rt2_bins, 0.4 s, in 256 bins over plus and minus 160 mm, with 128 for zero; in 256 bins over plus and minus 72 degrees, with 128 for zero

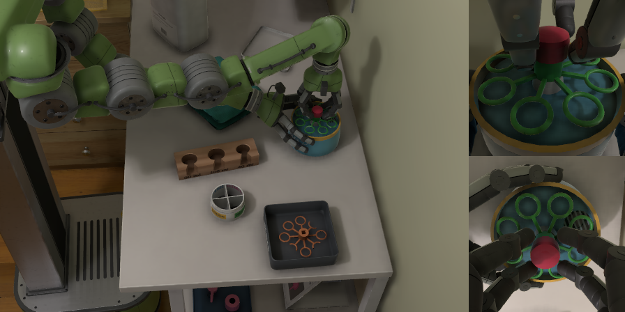R 704 -72 111, 0 0 -100, 99 -17 0, 20, tips 18 -18 147, 18 18 147, -18 18 147, -18 -18 146. L 692 -68 52, 89 -31 -34, -33 -94 0, 126, tips 18 72 147, 18 -70 147, -18 -72 146, -18 73 146. Base. Camera 338 -1174 1350, 8 62 -78, 99 -13 1

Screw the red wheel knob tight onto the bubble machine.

0 128 128 128 128 128 214 208 128 128 128 128 128 128 128 128 128 128 129 128 128 128 128 128 128 128 28 128 128 128 128 128 128 128 128 128 128 128 128 128 128 128
